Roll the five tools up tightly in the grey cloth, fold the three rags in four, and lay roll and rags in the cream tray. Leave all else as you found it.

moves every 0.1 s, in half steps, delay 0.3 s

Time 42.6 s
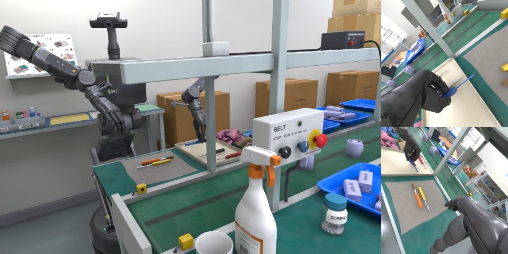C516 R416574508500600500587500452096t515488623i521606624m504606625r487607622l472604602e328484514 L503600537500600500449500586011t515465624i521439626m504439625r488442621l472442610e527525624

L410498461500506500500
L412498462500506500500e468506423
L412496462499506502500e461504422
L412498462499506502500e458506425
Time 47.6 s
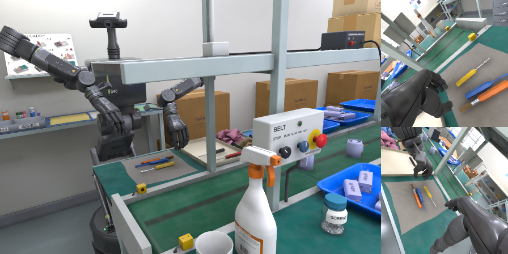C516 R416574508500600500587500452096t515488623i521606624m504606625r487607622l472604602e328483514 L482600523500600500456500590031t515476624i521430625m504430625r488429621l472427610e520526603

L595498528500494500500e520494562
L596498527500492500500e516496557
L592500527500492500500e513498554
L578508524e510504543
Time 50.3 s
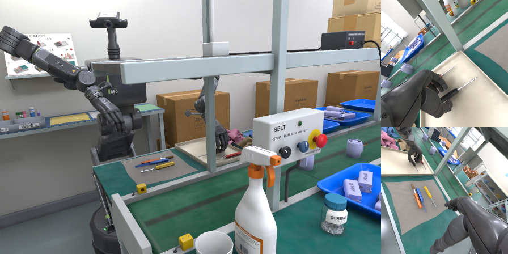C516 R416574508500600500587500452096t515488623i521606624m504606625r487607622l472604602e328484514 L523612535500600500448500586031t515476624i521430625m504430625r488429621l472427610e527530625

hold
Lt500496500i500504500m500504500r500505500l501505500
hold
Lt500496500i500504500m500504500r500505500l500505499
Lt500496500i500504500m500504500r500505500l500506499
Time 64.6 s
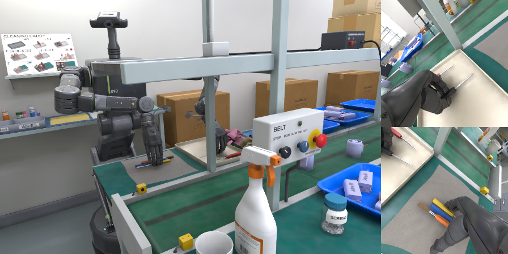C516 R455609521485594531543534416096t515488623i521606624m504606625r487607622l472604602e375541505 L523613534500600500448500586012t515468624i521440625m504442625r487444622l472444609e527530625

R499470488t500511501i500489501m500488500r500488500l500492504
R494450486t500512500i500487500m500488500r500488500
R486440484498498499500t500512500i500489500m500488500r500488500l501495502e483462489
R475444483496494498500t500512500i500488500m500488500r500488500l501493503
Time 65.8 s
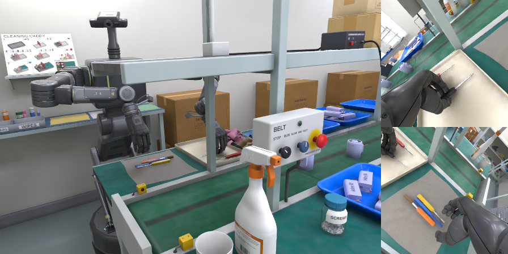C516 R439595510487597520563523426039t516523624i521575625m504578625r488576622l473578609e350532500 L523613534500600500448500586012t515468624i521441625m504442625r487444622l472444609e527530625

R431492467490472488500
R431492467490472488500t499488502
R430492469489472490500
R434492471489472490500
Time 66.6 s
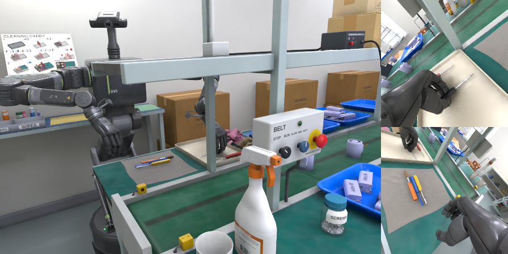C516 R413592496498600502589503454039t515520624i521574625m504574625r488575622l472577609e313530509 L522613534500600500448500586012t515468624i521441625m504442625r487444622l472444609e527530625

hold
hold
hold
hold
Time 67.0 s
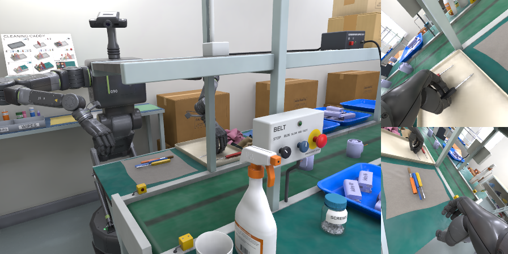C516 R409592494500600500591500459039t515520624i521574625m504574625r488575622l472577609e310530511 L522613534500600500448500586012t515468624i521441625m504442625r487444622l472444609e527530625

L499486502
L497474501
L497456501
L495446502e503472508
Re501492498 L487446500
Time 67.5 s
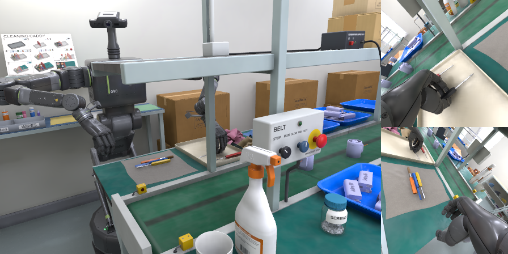C516 R409592494500600500591500459039t515520624i521574625m504574625r488575622l472577609e310530511 L522612534500600500448500586012t515468624i521441625m504442625r487444622l472444609e527529626

L473454495500502500500
L450470488501504498500
L429482480500508500500
L414490474500508500500
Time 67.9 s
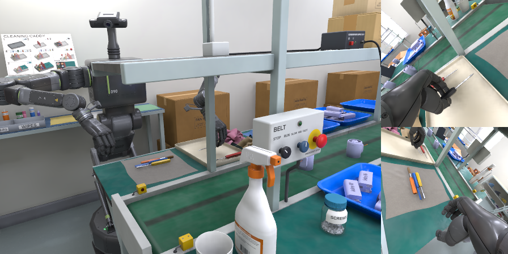C516 R409592494500600500591500459039t515520624i521574625m504574625r488575622l472577609e310529510 L521602534500600500448500586012t515468624i521441625m504442625r487444622l472444609e527525627

L410494474500508500500e487498446
L407496475500508500500e484498443
L410496474500508500500e480500438
L410496474500508500500e476504436
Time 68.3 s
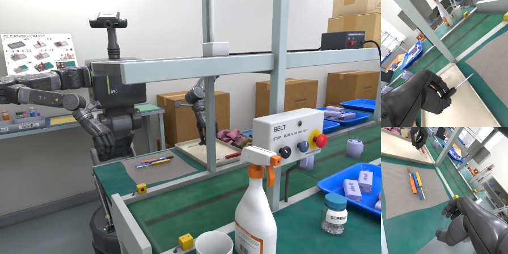C516 R409592494500600500591500459039t515520624i521574625m504574625r488575622l472577609e310529510 L507599530500600500452500588012t515468624i521441625m504442625r487444622l472444609e526525619

L410496474500508500500e475504438
L410496474500508500500e473506439
L410496474500508500500e467506436
L412496475499508502500e463506436
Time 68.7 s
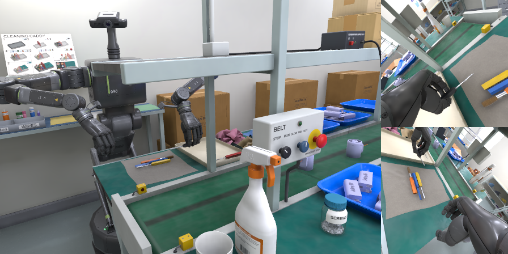C516 R409592494500600500591500459039t515520624i521574625m504574625r488575622l472577609e310529510 L489599524500600500457500590012t515468624i521441625m504442625r487444622l472444609e521525606

L413498476499508502500e463506441
L423504479498508499500e461510444
L436512481498506499500
L457524487
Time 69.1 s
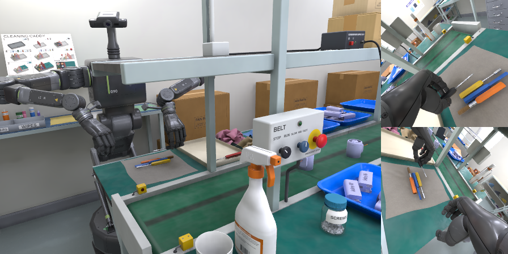C516 R409592494500600500591500459039t515520624i521574625m504574625r488575622l472577609e310529510 L471598518500600500462500593012t515468624i521441625m504442625r487444622l472444609e515526593

L475532492
L488530496
L492524498
L496512500
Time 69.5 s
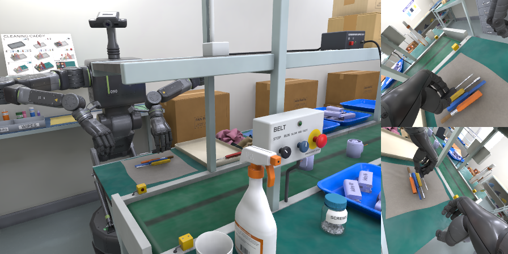C516 R409592494500600500591500459039t515520624i521574625m504574625r488575622l472577609e310529510 L459602514500600500465500594012t515468624i521441625m504442625r487444622l472444609e509530586

hold
hold
hold
hold
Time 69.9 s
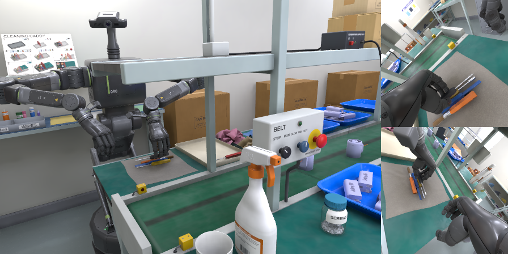C516 R409592494500600500591500459039t515520624i521574625m504574625r488575622l472577609e310529510 L457607514500600500466500594012t515468624i521441625m504442625r487444622l472444609e508533585

hold
L503498504
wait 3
L501502503500502500500
L501508503
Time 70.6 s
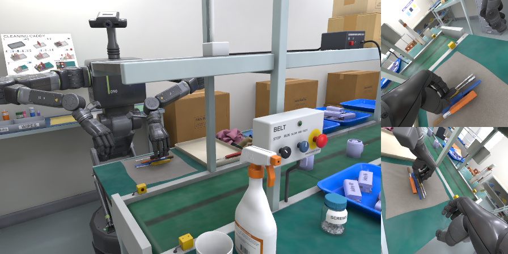C516 R409592494500600500591500459039t515520624i521574625m504574625r488575622l472577609e310529510 L458607514500600500466500594012t515468624i521441625m504442625r487444622l472444609e508533585

L501510503500502500500
L500510504500504500500
hold
L501502503
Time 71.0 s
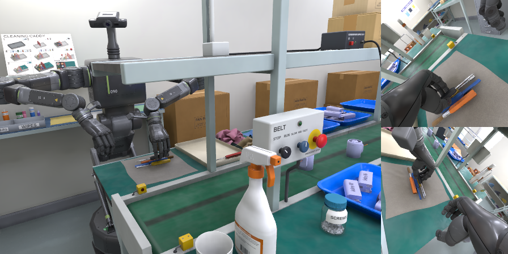C516 R409592494500600500591500459039t515520624i521574625m504574625r488575622l472577609e310529510 L458608514500600500467500594012t515468624i521441625m504442625r487444622l472444609e508534585

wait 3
Lt500492498i499506498m500502499r500501500
Lt501500500i500501500m500501500r500501500
Lt500501500i500499500m500499500r500499500l500499500
Lt500501500i500498500m500498500r500498500l500498500
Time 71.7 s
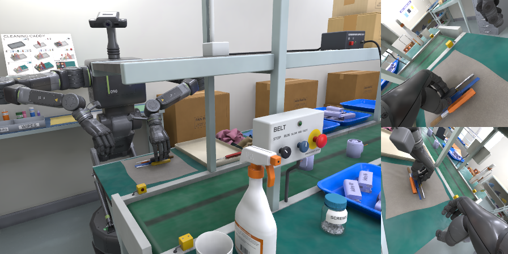C516 R409592494500600500591500459039t515520624i521574625m504574625r488575622l472577609e310529510 L458609514500600500468500595012t515468624i521441625m504442625r487444622l472444609e508534586

Lt500501500i500497500m500497500r500497500l500497500
Lt500502500i500497500m500497500r500496500l500496500
Lt500503500i500497500m500496500r500496500l500496500
Lt500501500r500493500l500492500
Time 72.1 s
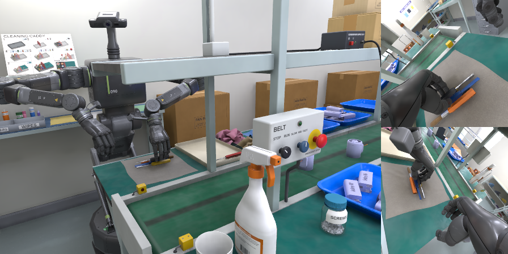C516 R409592494500600500591500459039t515520624i521574625m504574625r488575622l472577609e310529510 L458609514500600500468500595016t516470625i521439625m504440625r487443622l472442609e508534586

Lr500495500
Lm500499500
hold
hold
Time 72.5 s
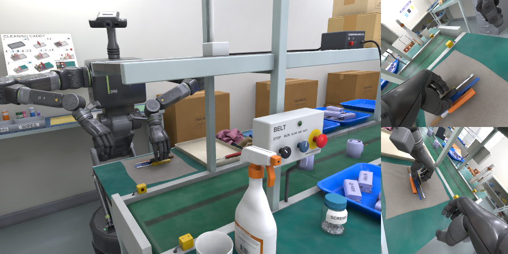C516 R409592494500600500591500459039t515520624i521574625m504574625r488575622l472577609e310529510 L458609514500600500468500595021t515472625i521435626m504436625r487436622l472436609e508534586

L501488503
L501478503e501482498
L501466503e503474499
L501458503e505474503
L507456504e508474506
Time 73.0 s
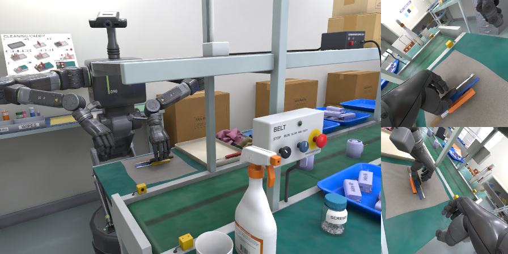C516 R409592494500600500591500459039t515520624i521574625m504574625r488575622l472577609e310529510 L458608514500600500468500595021t516472625i521435626m504435625r487435622l472433609e508533586

L521460504500498500500
L547476508500496500500
L573488510500494500500
L588496511500494500500e538490553
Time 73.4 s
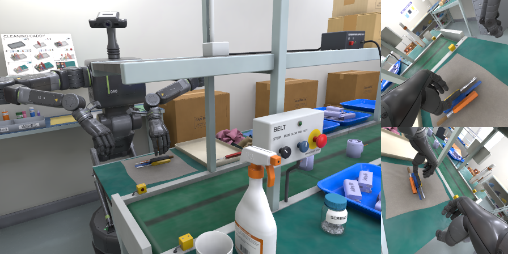C516 R409592494500600500591500459039t515520624i521574625m504574625r488575622l472577609e310529510 L459600514500600500468500595021t516472625i521435626m504435625r487435622l472433609e510528587

L593496511500494500500e535488554
L595498512500494500500e532490552
L593498511500492500500e528494550
L593498511500492500500e525494548
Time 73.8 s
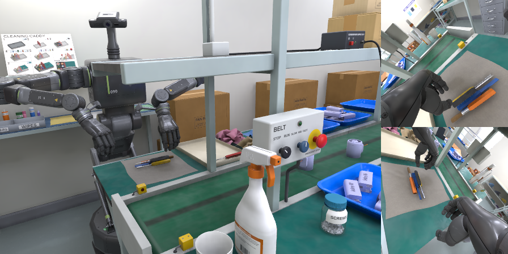C516 R409592494500600500591500459039t515520624i521574625m504574625r488575622l472577609e310529510 L473598516500600500464500593021t516472625i521435626m504435625r487435622l472433609e517526596

L593498511500494500500e521494547
L592498513500494500500e518496543
L590498512500494500500e516496539
L591498511498494499500e513498536
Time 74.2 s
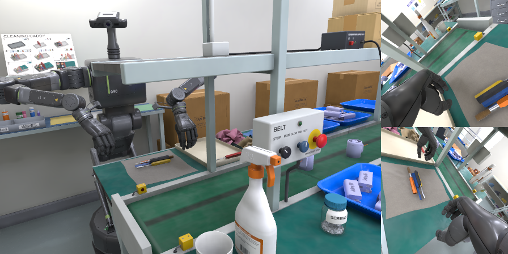C516 R409592494500600500591500459039t515520624i521574625m504574625r488575622l472577609e310528511 L491598518500600500460500592021t516472625i521435626m504435625r487435622l472433609e522524606

L591496511498494499500
L593496511500494500500
L590498512500492500500
L587502511
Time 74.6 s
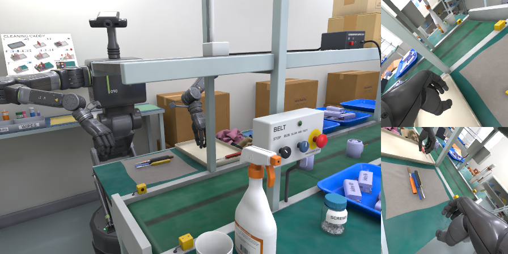C516 R409592494500600500591500459039t515520624i521574625m504574625r488575622l472577609e310528511 L510598520500600500456500590021t516472625i521435626m504435625r487435622l472433609e524524614

L577508508500494500500
L559516503e500504500
L540524500e498508490
L530530499e497512487
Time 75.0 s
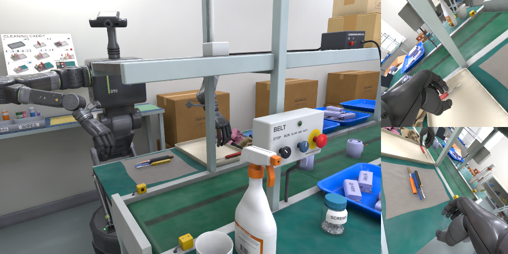C516 R409592494500600500591500459039t515520624i521574625m504574625r488575622l472577609e310528510 L528599522500600500453500588021t516472625i521435626m504435625r487435622l472433609e526525619

L527532500
L521526497
L514520498
L507510499
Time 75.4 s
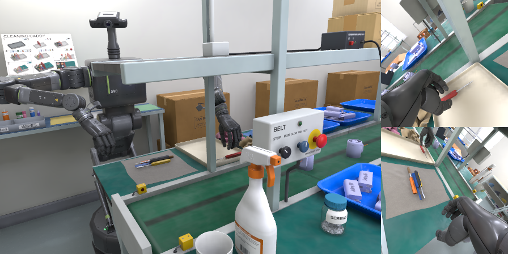C516 R409592494500600500591500459039t515520624i521574625m504574625r488575622l472577609e310529510 L537604522500600500451499587021t516472625i521435626m504435625r487435622l472433609e525527617

hold
hold
hold
hold
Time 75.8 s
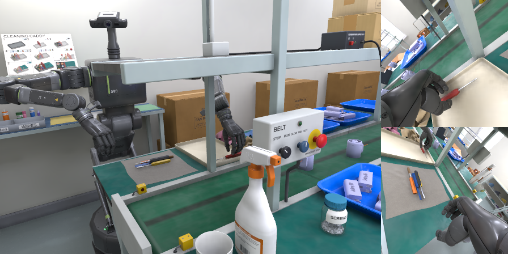C516 R409592494500600500591500459039t515520624i521574625m504574625r488575622l472577609e310529510 L540608522500600500451500587021t516472625i521435626m504435625r487435622l472433609e525528616

hold
L497498501
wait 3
Lt499501500i500498500m500498500r500498500l500498500
L500500500t499503500i500497500m500496500r500496500l500496500
L500502500i500497500
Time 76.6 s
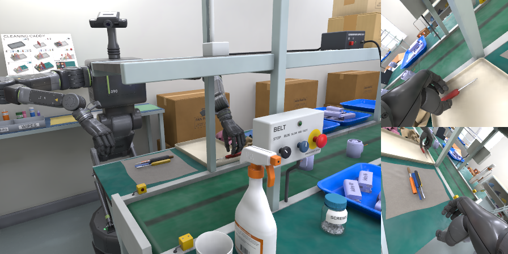C516 R409592494500600500591500459039t515520624i521574625m504574625r488575622l472577609e310529510 L539608522500600500451500587021t516472625i521435626m504435625r487435622l472433609e525528616

L500504500
L499508502
L499514502
L499518502
L500518500
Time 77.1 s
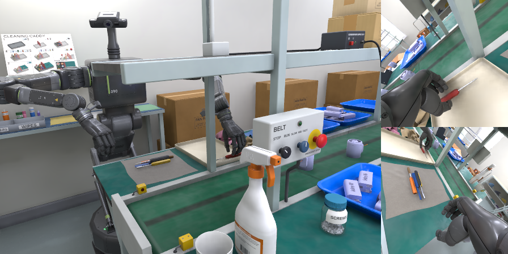C516 R409592494500600500591500459039t515520624i521574625m504574625r488575622l472577609e310529510 L539609522500600500451500587028t515475625i521432626m504432625r487431622l472429609e525529615

L499510502
hold
L499506502
L500502500500500500500m500496501
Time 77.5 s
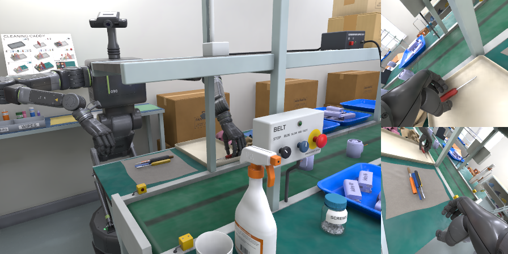C516 R409592494500600500591500459039t515520624i521574625m504574625r488575622l472577609e310529510 L540612521500600500451500587027t515475625i521432626m504434625r487431622l472429609e524531615

hold
Lm500494502
Lt500493500i500506500m500502501r500506500l500505500
Lm500503501
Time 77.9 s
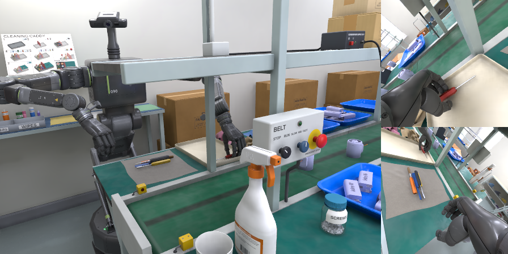C516 R409592494500600500591500459039t515520624i521574625m504574625r488575622l472577609e310529510 L539613522500600500451500587026t515475625i521432626m504435624r487431622l472429609e524531615

Li500506500m500504501r500506500l500505500
Lt500494500i500506500m500505500r500506500l501505500
Lt501494500i500506500m500506500r500506500l501505500
Lt501498499i500506499m500506499r500506500l500505500
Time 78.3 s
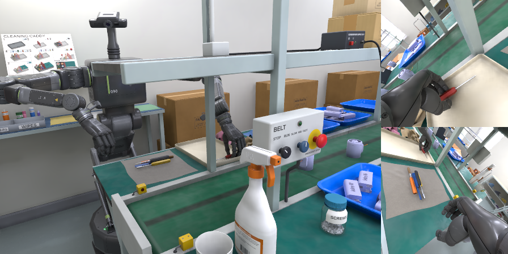C516 R409592494500600500591500459039t515520624i521574625m504574625r488575622l472577609e310529510 L540613522500600500451500587018t514470625i521437626m504437625r487436622l472433609e524531615

Lt501493498i500503499m500502499r501506500l500507500
Lt501486495i500505497m500502498
Lt502479493i499508497m500502498r501502499
Lt501479493i499509497m500503498r500503499
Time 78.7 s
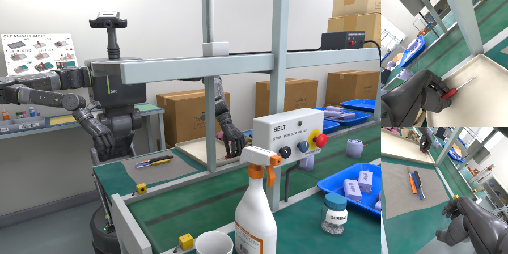C516 R409592494500600500591500459039t515520624i521574625m504574625r488575622l472577609e310529510 L540613521500600500451500587013t515470625i521441626m504441626r487442622l472439609e524531614

Lt500481494i499511497
Lt500482494i500511496m501504498r500503499
Lr500504499
hold
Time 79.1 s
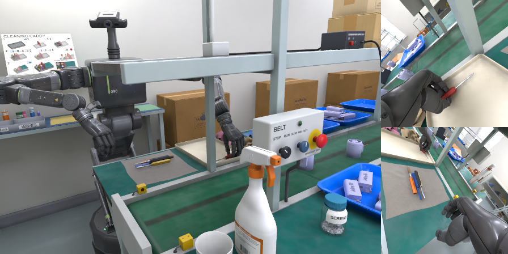C516 R409592494500600500591500459039t515520624i521574625m504574625r488575622l472577609e310529510 L539613522500600500451500587012t516467624i521440626m504441625r487443622l473444609e524531615

hold
L496488503
L495474504
L493456505
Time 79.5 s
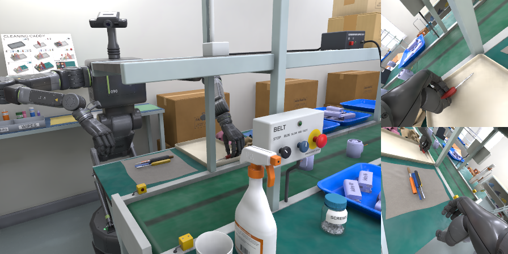C516 R409592494500600500591500459039t515520624i521574625m504574625r488575622l472577609e310529510 L540613522500600500451500587012t516467624i521440626m505441625r487444623l473444609e524531615

L489446508
L481444511e506470519
L471452512498502499500e506472523
L449464517495504497500e506482523
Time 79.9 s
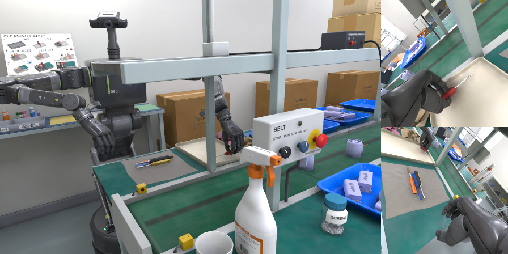C516 R409592494500600500591500459039t515520624i521574625m504574625r488575622l472577609e310529510 L538606522500600500451500587012t516467624i521440626m505441625r487444623l473444609e525528617

L426474521489504495500t499482494m500503499r501504498
L411482524488504494500
L407488524488506494500
L407490524489506495500
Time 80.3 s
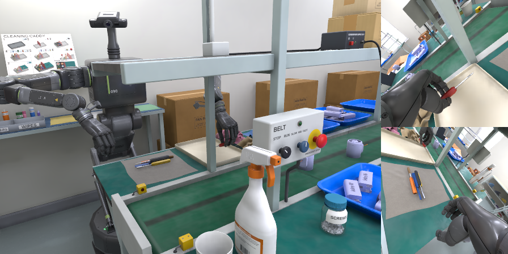C516 R409592494500600500591500459039t515520624i521574625m504574625r488575622l472577609e310528510 L529599525502600496453505588012t516467624i521440626m505441625r487444623l473444609e527524623

L406488522488506496500
L407490515487506495500e497514492
L407494506487506495500e497516480
L406498495488506494500e491522460
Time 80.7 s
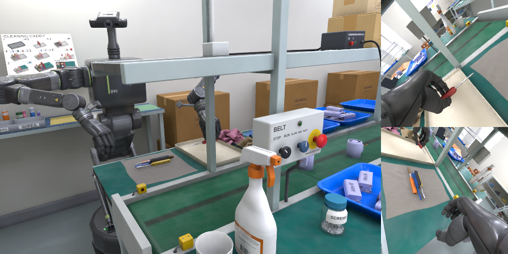C516 R409592494500600500591500459039t515520624i521574625m504574625r488575622l472577609e310529510 L510596529506599487457514589012t516467625i521440626m504441625r487444622l473444609e527527626

L405500488488504494500t498482494r501505498e485528445
L404500482485504495500e480530438
L405498483485506495500e476532436
L405500483485506495500e471534434
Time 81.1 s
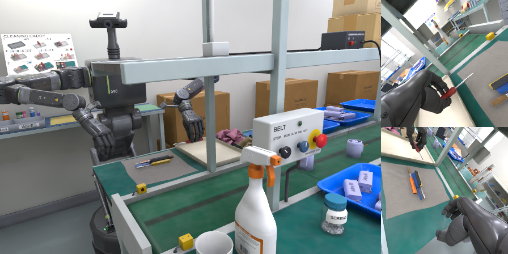C516 R409592494500600500591500459039t515520624i521574625m504574625r488575622l472577609e310529510 L492596528510597478461524589012t516467625i521440626m504441625r487444622l473444609e526531619

L407500484485506495500e466536431
L406498481485506495500e459536430
L412502484487504495500e454538432
L422508485487504495500e456536442
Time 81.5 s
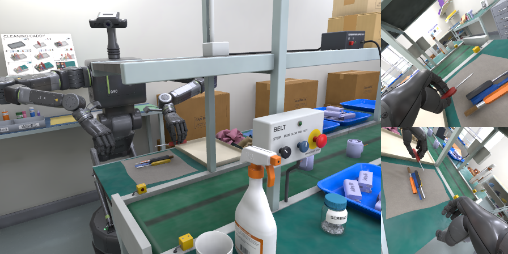C516 R409592494500600500591500459039t515520624i521574625m504574625r488575622l472577609e310529510 L473596523513594467465535587012t515467625i521440626m504441625r487444622l473444609e520538606

L442520491491502495500e462534456
L465530493495502497500e473530473
L482538495e480528486
L494534499
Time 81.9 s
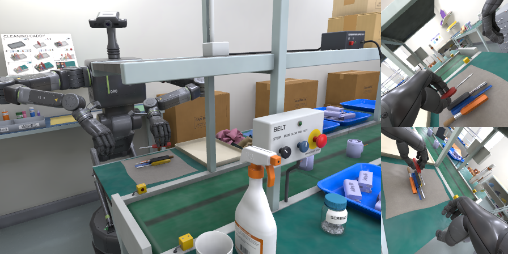C516 R409592494500600500591500459039t515520624i521574625m504574625r488575622l472577609e310528510 L457598520515590459469543585012t515467625i521440626m504441625r487444622l473444609e512545594

L496524500t497482494
L499512502
L499504502
hold
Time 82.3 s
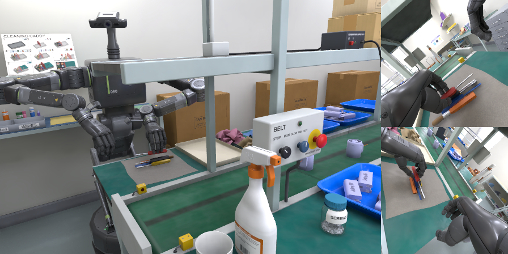C516 R409592494500600500591500459039t515520624i521574625m504574625r488575622l472577609e310529510 L455605519515590459469544584012t515467625i521440625m504441625r487444622l473444609e509550592

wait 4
L503498504
Lm500502500r501506497
hold
hold
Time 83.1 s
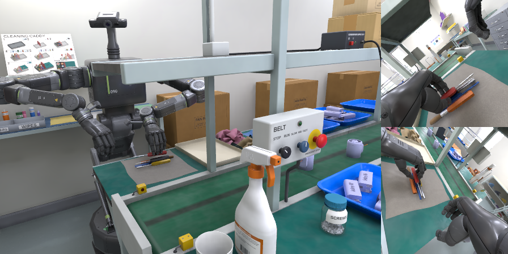C516 R409592494500600500591500459039t515520624i521574625m504574625r488575622l472577609e310529510 L455605519515590459469544584012t515467625i521440625m504441625r487444622l473444609e509551592

L501500503
L501502503
L501506503
L501508503
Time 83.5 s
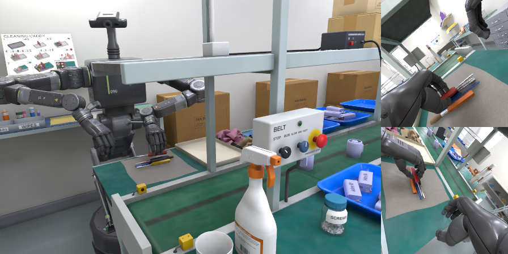C516 R409592494500600500591500459039t515520624i521574625m504574625r488575622l472577609e310529510 L455605519515590459469544584012t515468625i521440625m504441626r488444622l473444609e509551592

L501508503
L502508501
L500506500
L499504502
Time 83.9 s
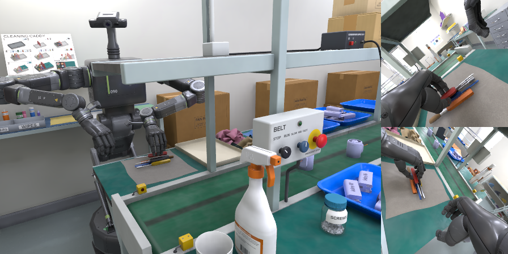C516 R409592494500600500591500459039t515520624i521574625m504574625r488575622l472577609e310529510 L455607519515590459469544584012t515468625i521440625m504441626r488444622l473444609e509552593

L501502503
hold
hold
hold
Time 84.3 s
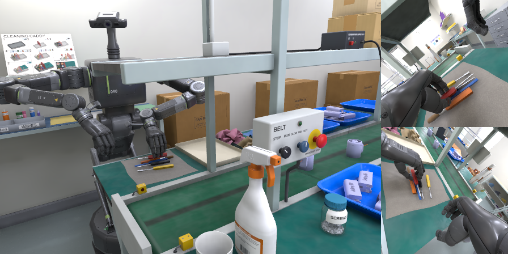C516 R409592494500600500591500459039t515520624i521574625m504574625r488575622l472577609e310529510 L455608519515590458469544584012t515467625i521440625m504441626r488444622l473444609e508552593

L502500501t498489497i499507498r500503498
L503500499t499497500i500502500m500501500r500501500
Lt500501500i500499500m500499500r500499500l500499500
L503498499t500501500i500499500m500498500r500499500l500498500
